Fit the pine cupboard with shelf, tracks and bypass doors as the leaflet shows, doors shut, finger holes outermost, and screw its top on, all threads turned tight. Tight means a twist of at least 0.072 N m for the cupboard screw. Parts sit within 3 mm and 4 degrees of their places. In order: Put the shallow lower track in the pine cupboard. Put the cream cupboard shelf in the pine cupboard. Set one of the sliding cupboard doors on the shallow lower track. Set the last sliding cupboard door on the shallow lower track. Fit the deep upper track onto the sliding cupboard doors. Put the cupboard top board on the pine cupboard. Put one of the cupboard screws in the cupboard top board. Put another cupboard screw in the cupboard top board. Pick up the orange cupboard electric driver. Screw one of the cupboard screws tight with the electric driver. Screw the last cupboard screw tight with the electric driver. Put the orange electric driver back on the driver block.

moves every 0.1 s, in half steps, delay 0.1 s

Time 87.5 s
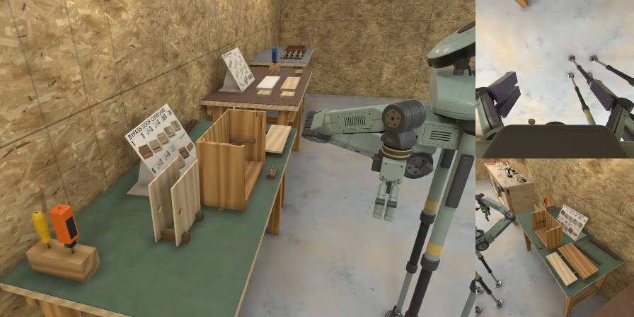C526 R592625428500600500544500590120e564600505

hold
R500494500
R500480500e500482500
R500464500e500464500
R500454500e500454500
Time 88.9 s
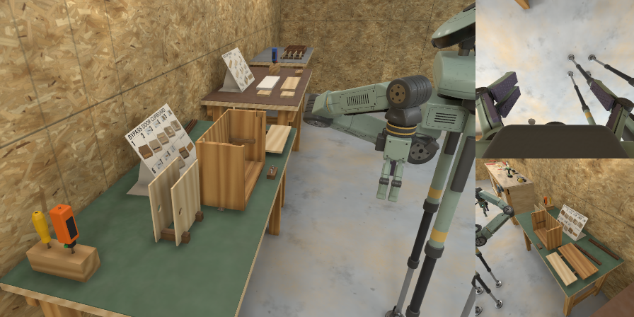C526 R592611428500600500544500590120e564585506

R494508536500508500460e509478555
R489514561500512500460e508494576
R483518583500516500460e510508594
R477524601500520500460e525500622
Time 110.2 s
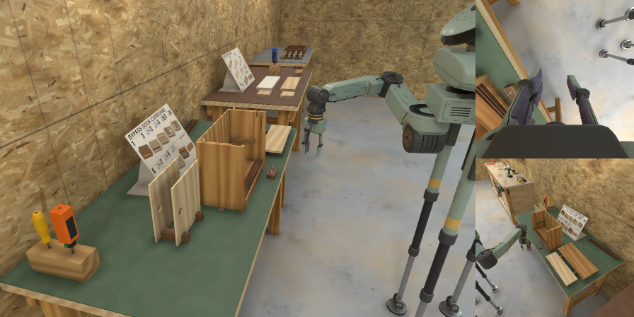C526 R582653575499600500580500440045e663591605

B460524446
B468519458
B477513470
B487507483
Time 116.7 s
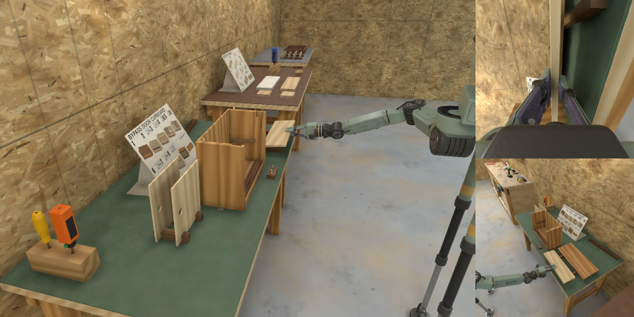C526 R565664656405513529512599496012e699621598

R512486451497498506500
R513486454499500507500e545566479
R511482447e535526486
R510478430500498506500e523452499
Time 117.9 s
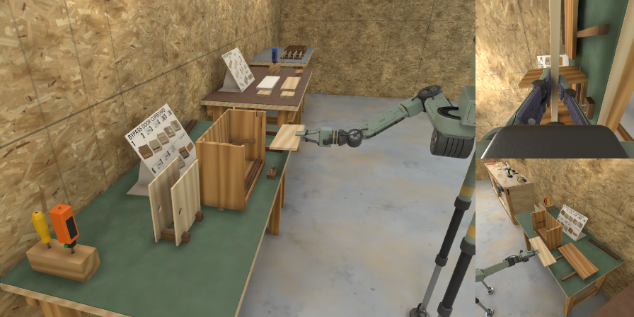C526 R569650606404505529503600491012e706604596

R456474388496498504500
R458476393496498504500
R458476393496498504500
R459474391496496504500
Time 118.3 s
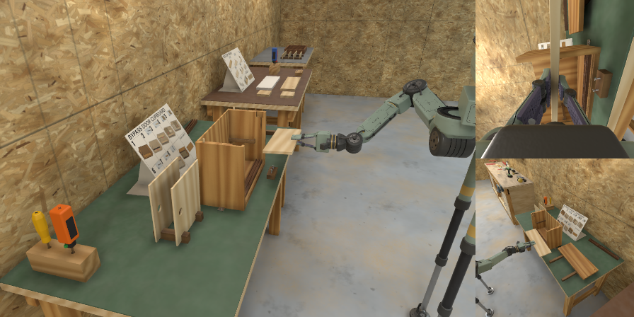C526 R559644579404504529501599487012e689599598

R461474392496496504500
R462476397496498504500e398496487
R464480406
R472482427497498503500
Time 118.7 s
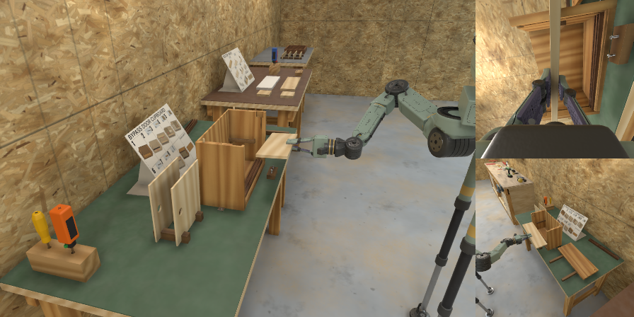C526 R550639556404503528499599484012e667598597

R481486453
R491492475
R497496489
hold
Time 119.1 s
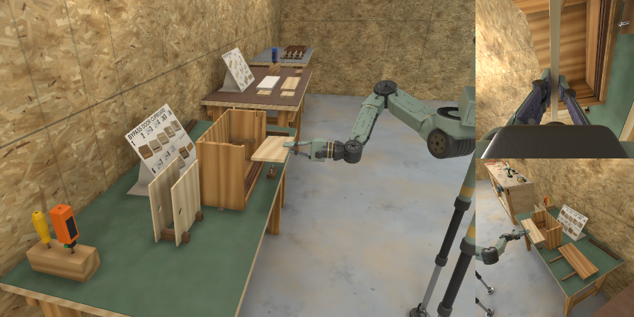C526 R546636545404503527499599483012e655598594

R500498500
R500498500499502501500
hold
hold
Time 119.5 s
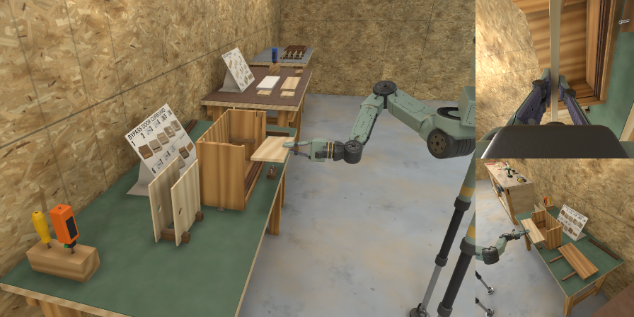C526 R546636544404503528498598482012e655598594

R483498506
R464500513
R441502516
R426502521
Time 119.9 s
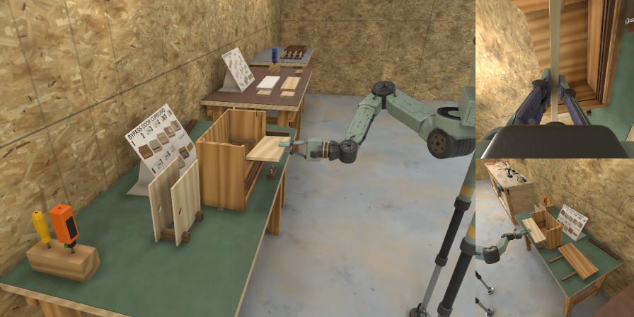C526 R542636546404503528498598482012e653599593

R416500526
R413500528501502501500
R413500526
R410502526
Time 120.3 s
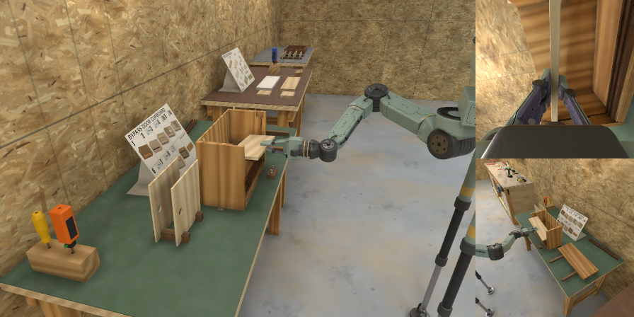C526 R524637551404503528498598483012e645600590

R417504524
R429504524503500500500
R450514516510500498500
R468526508515500498500
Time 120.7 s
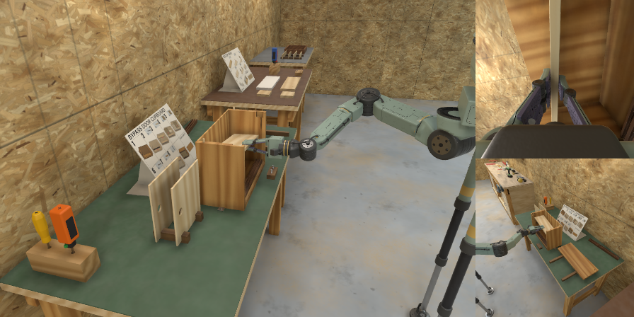C526 R504638557404503529498599484012e635603585

R482532505520500499500
R487532505521502498500
R494526503514502500500
R497520503
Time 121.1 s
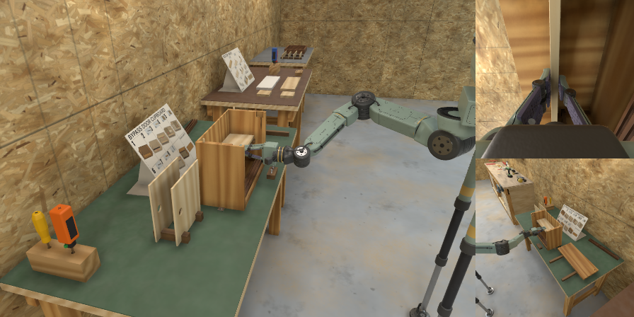C526 R500645557404501529501600499012e630606582

R500518503501500501500
R501516501
R500508500500502503500
hold
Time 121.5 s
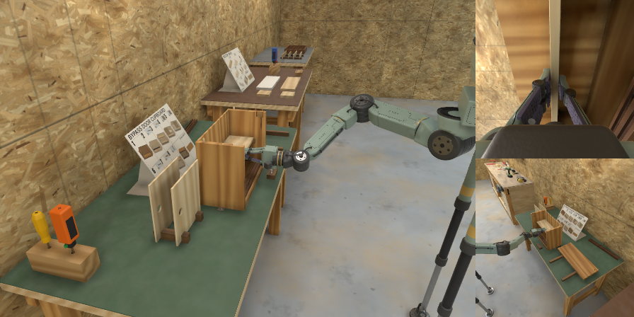C526 R500648558404499529499600500012e629609582

hold
R500500500500500500500
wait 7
R500500500501500501520
R500500500500500500500
hold
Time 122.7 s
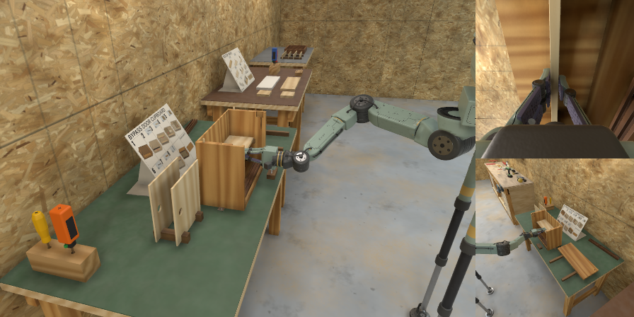C526 R500648558404498529498600501012e629610582

hold
hold
hold
hold
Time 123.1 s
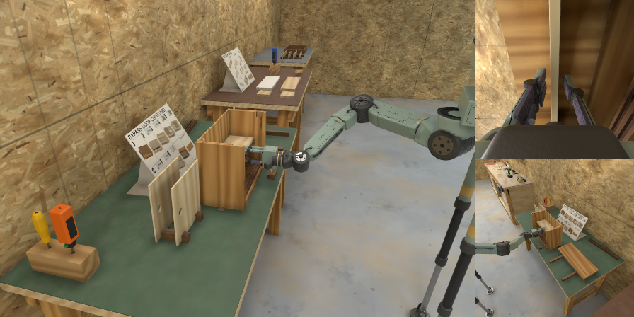C526 R500648558404499529499600500032e629610582

R511502497
R529504492499502499500
R550502487
R569500479500500500497
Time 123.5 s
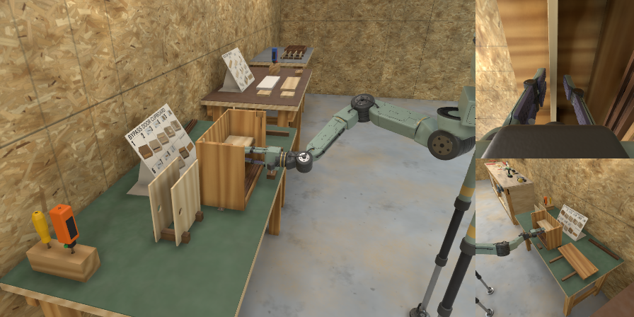C526 R505649556404499530499600500032e630609583

R575496472494506500497
R572490466485516505500
R554480460468532511500
R528472458452550516500
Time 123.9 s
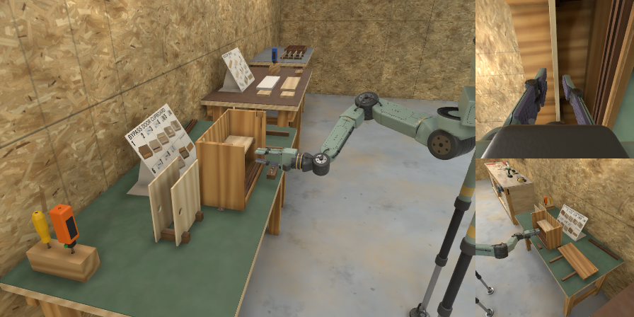C526 R520647550407500537497600491029e635608586

R520470453443560518500
R519468450438564519500
R517476458451552514500
R510486474468534508500
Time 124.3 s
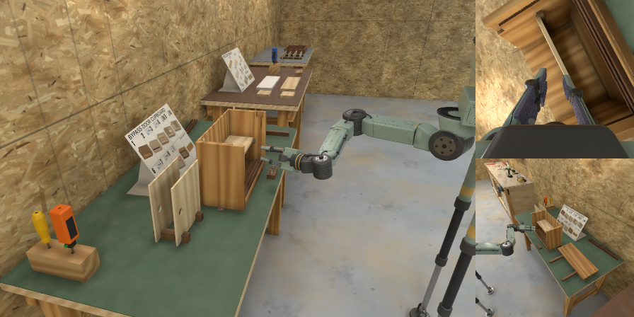C526 R525640540429513570473586457029e620622575

R505492486480520506500
R504494484485514505500e475482471
R502494480486514503500
R505490488487516505500e476376467
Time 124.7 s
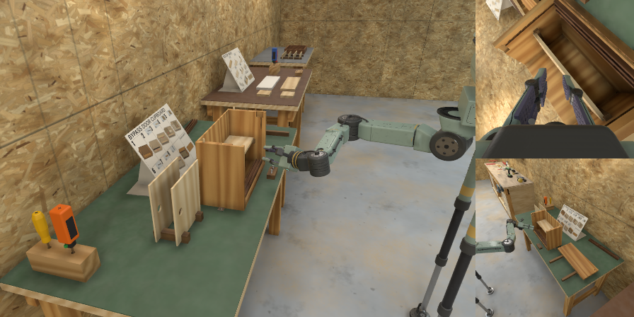C526 R526639536440522577463578449029e612624566

R507492493485518505500e480374468
R508484494485518505500e488416469
R508492483476522505500e486438462
R510480469459540511500e481414436
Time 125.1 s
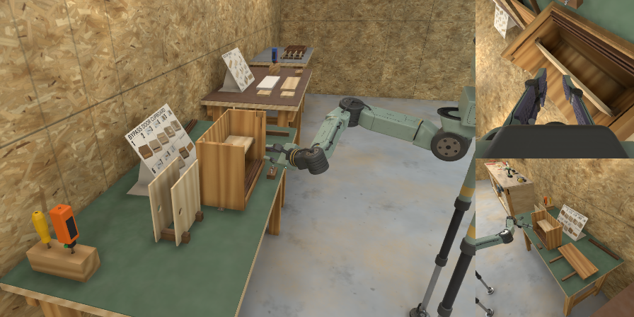C526 R527637534449528581454571446029e608606559

R518468451444556516500e482406420
R521464443437562518500e488426428
R521466443434564518500e495444444
R521470446435562516500e499466463
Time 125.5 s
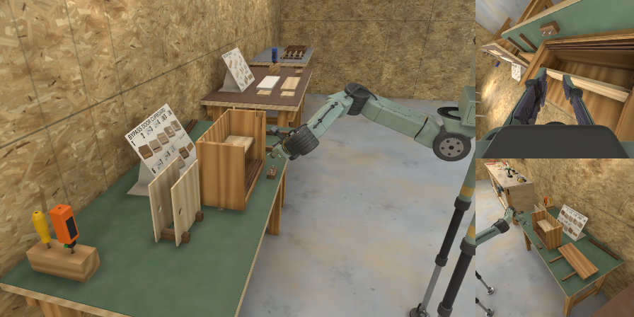C526 R531631525474553581428545447029e604588545

R519468444437562518500e504474479
R519466441436564519500e504482493
R518468443436562519500e506496511
R517470447440560518500e509506525
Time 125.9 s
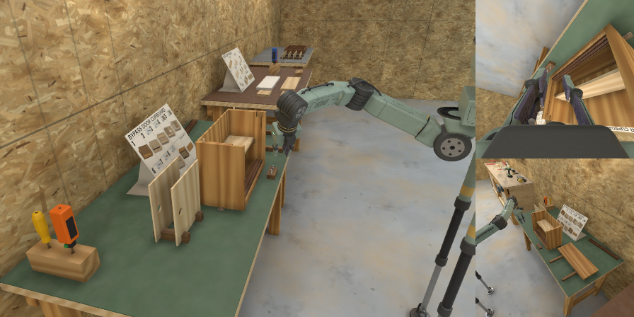C526 R535623511498587549403509479029e605582539

R515472451442558515500e511508535
R513476457452548513500
R509482467462536511500
R506488479473524508500
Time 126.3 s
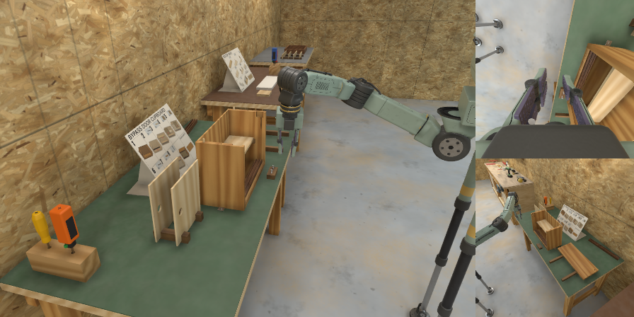C526 R538617501499599512402497518029e607583545

R502492489483516503500
hold
hold
hold
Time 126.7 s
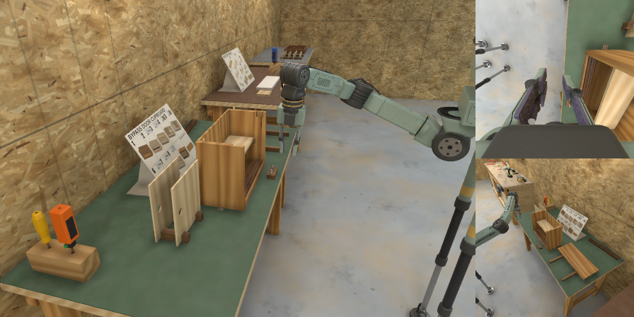C526 R539615498497600501404497528029e608584549

hold
hold
R503502500
hold
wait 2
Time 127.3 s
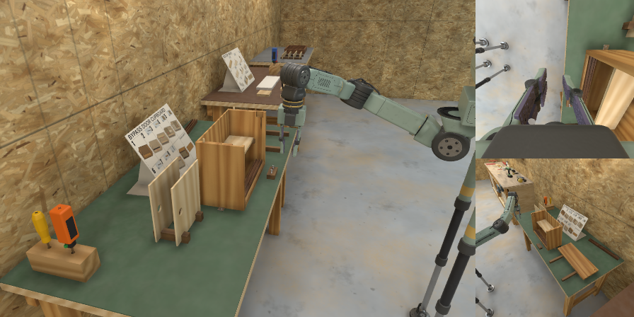C526 R539616498497600501404497527029e608584550

B501501500
B505504500
B511510500
B519516500
R497504500500500500500 B526523500
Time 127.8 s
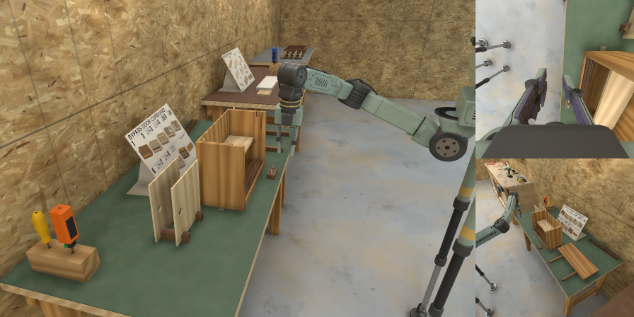C526 R535615497497600501404497527029e605584549

B532528499
B537533499
B541536500
B543538500
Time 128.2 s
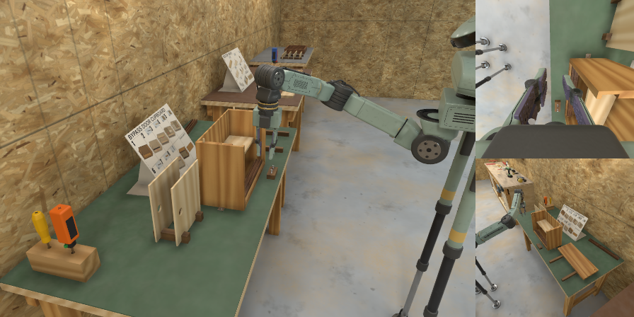C526 R519615494497600501404496528029e588584545

B546539499
B546540499
R500498500 B547541499
B545539500
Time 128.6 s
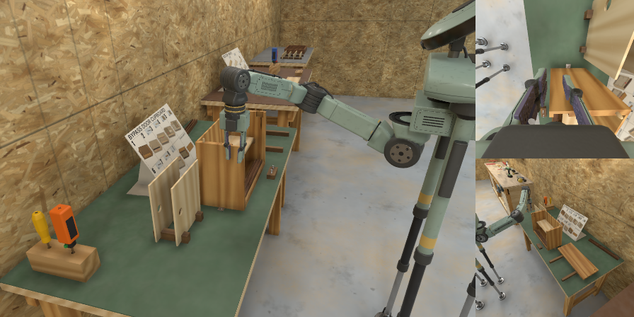C526 R490616488497600501404497528029e563584540

B543537500
B539534500
B534530499
B529525499
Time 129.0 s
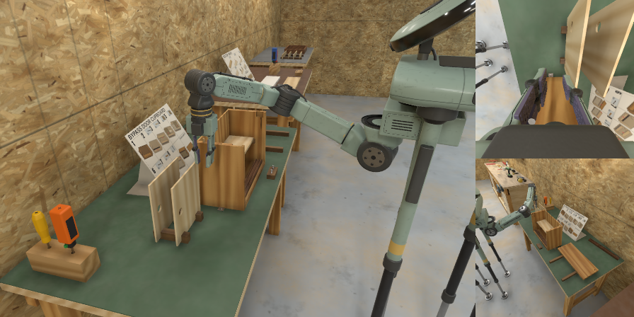C526 R467616482497600501404497528029e539584534

B523520500
B516514500
B508508500
hold
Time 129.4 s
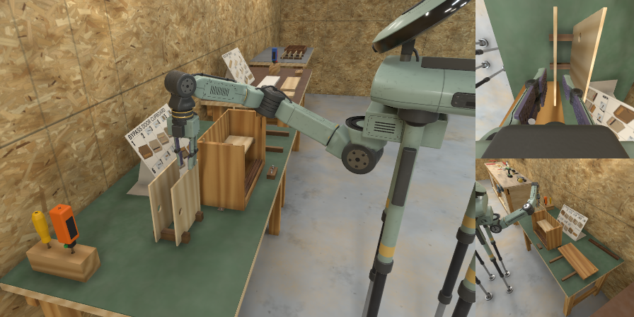C526 R455616480497600501404497528029e525584531

hold
hold
hold
hold
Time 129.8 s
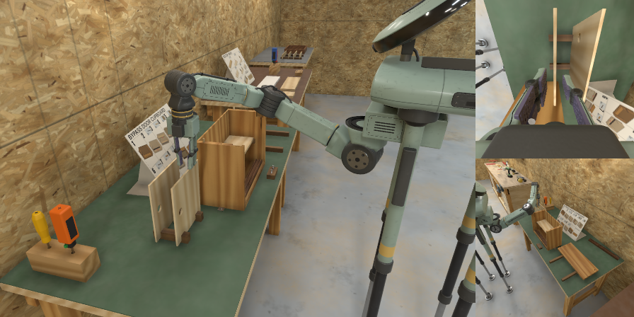C526 R455616480497600501404497528029e525584531

hold
R497516494
R494534489
R494550489
R497552494
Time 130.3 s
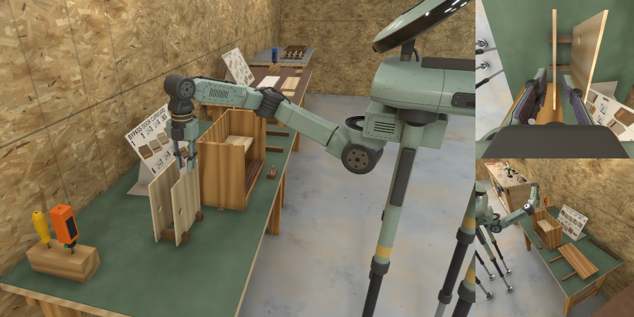C526 R454619478497600501404497528029e524586531

R499548499
R500536500e502516513
R500522500e503506508
Re503500503
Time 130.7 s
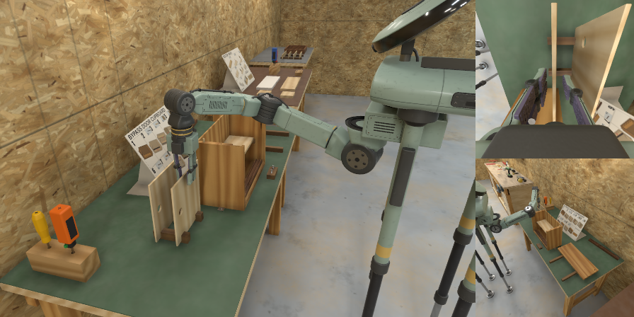C526 R454629478497600501404497528029e523591533

hold
R500498500499498501471
hold
R500500500499500499500
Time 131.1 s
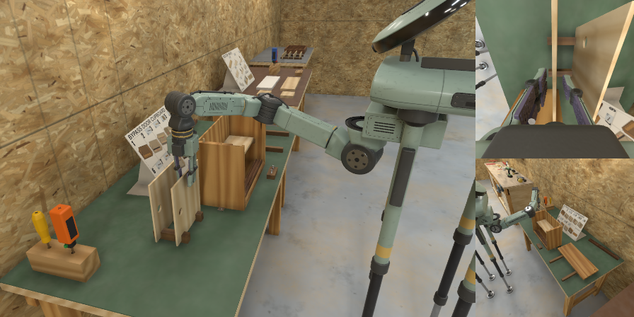C526 R454630478497600501404496528028e523591533

hold
hold
hold
hold
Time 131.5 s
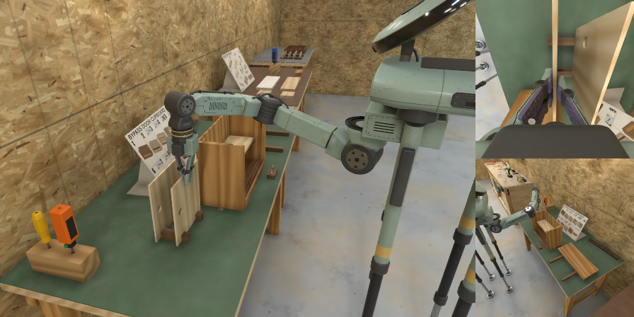C526 R454630478497600500404497528006e523592533

hold
hold
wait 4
R501498499
hold
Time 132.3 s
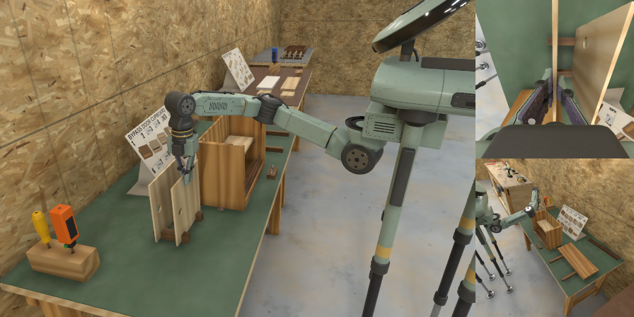C526 R454630478497600500404497528005e523592533

hold
R500500500500500500500
R500496500
R500482500
R501462499
R508440497
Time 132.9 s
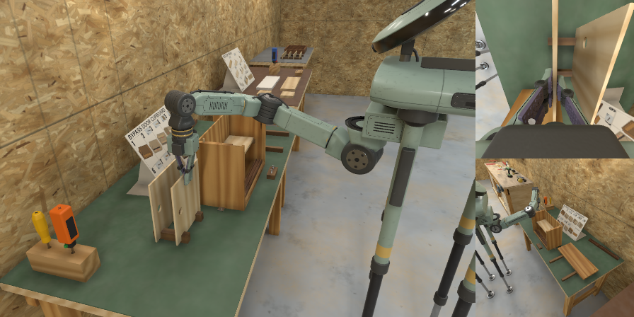C526 R454629478497600501404497528005e523591533

R523428496e512460492
R559446489e525466518
R596476483500500497500e534484543
R615494479e536492550
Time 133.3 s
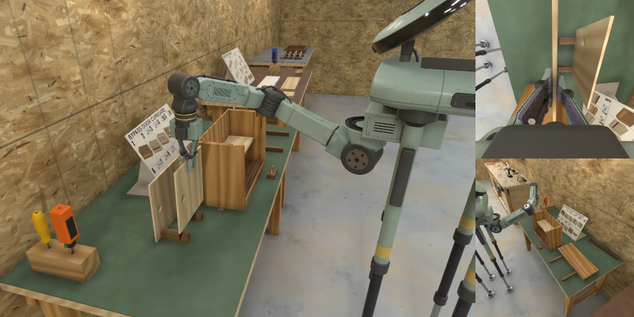C526 R460616476497600501404497528005e526584533

R620500480e536494547
R620502486498500496500e537496545
R619500496e540498545
R610500526500500494500e550504555
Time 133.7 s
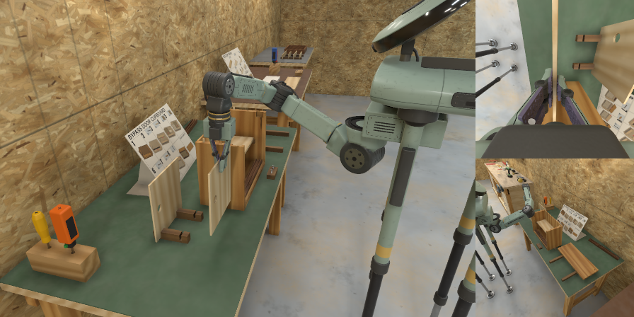C526 R486615472497600500404497528005e534583544

R597502560e563512567
R570502590e583510575
R549502606e602502573
R538502618e611502568
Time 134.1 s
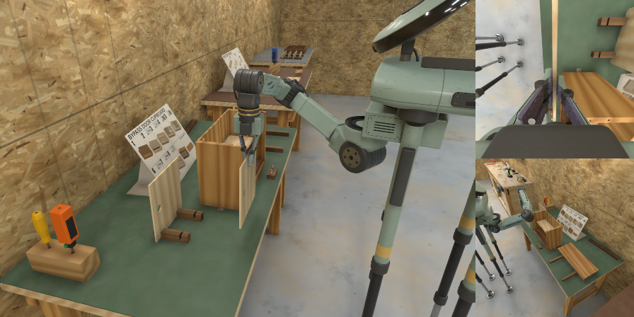C526 R506616483499600500404499527005e548584558

R534500619e614502557
R533502621e615504547
R532502618e613502534
R527502615e608492522
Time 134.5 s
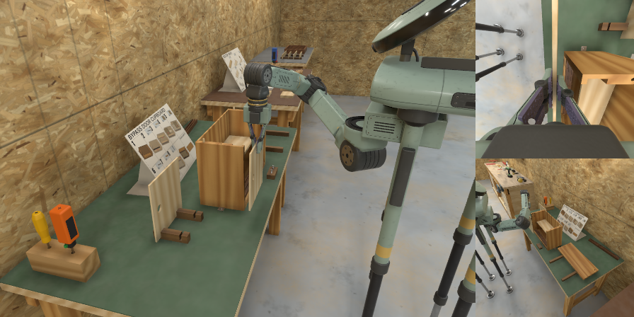C526 R514616508499600500404499527005e573585571

R513504603e585492511
R489508580e537498504
R462514555504500498500e492504500
R443516532e460502496
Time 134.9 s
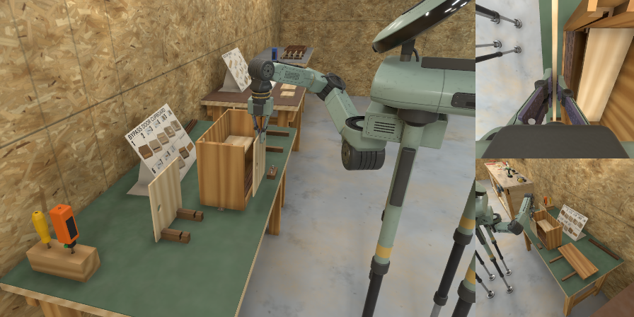C526 R516617530500600500404500528005e590585574

R435516516506500500500e450498492
R446512508
R461508504
R477504504501500501500
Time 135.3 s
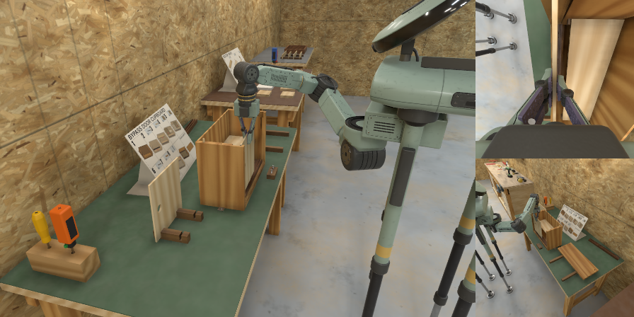C526 R505621535501600503404500527005e581585573

hold
hold
hold
R497500492
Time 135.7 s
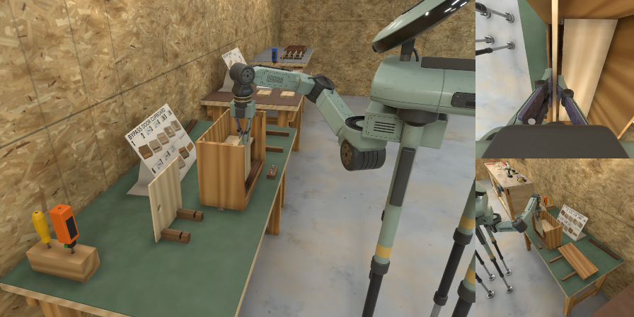C526 R502621536501600503404500527005e579585572

R495502485499502499500
R494504486
R497506492497500500500
R498510496
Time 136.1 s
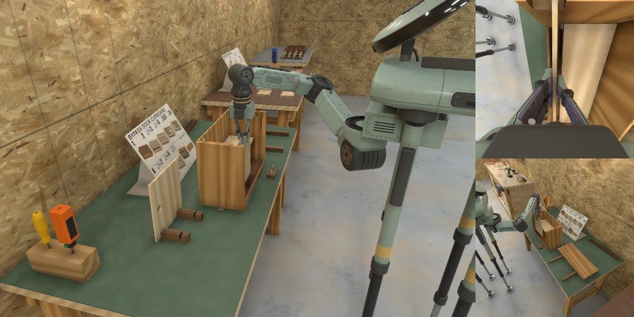C526 R501622533501600503404500528005e577585572

R500512500
R500510500501500499500
hold
R501502499
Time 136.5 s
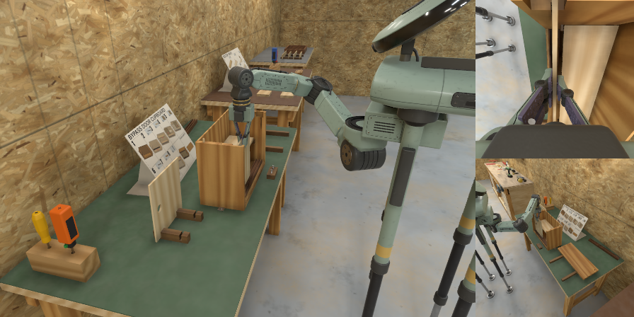C526 R501624533501600502404501528005e577587573

R500504497499500501500
R498504496496500502500
hold
R498502496
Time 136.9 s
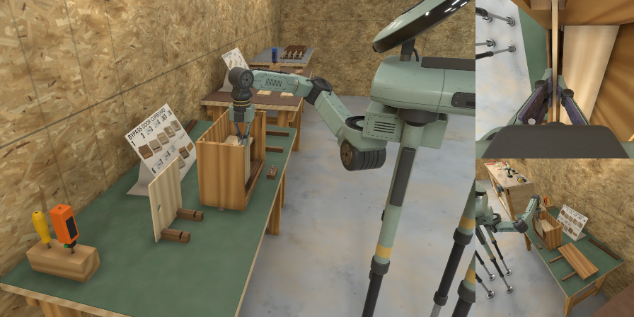C526 R501625533501600500404501528005e577588573

hold
hold
R500500500
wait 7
R500500500500500500514
hold
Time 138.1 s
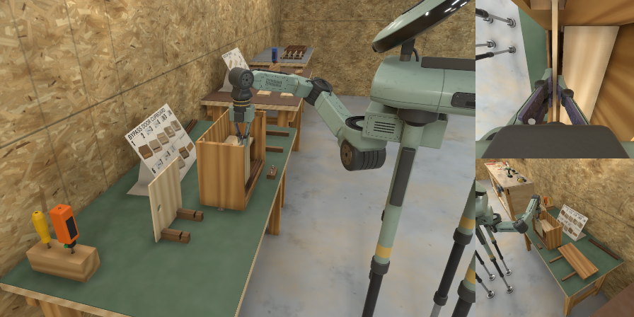C526 R501625533501600500404501528005e577588573

hold
hold
R500496500
R500482497
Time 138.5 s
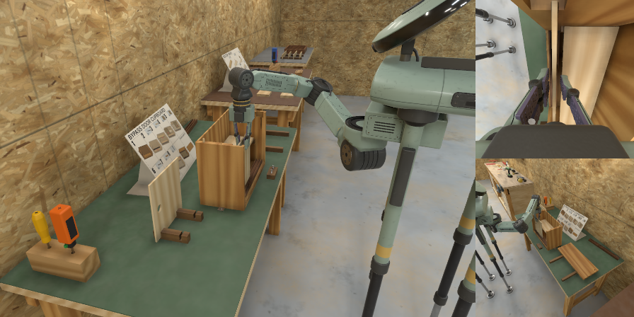C526 R501625533501600500404501528020e578588573

R498462496
R498438496
R491422492500500500510e485458478
R462426470e456452465
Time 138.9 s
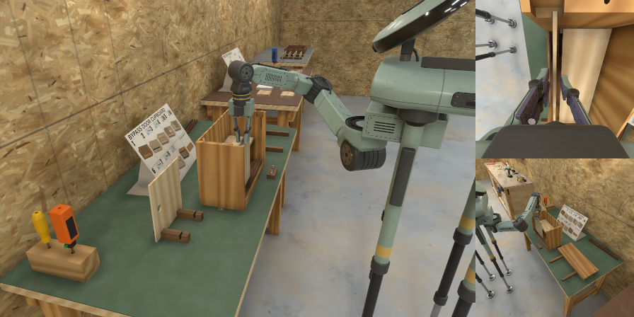C526 R501617532501600500404501528020e576585572

R433446449e428460454
R410468432501500501500e407468444
R403482426e403478437
R401488424500500503500e404484430
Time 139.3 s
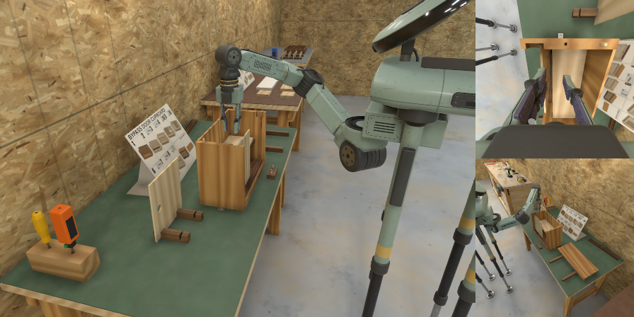C526 R488604522501600500404501528030e562576562

R400488423e408488423
R400488423502500504500e411494414
R398488424e415498404
R397488423502500504500e417500390
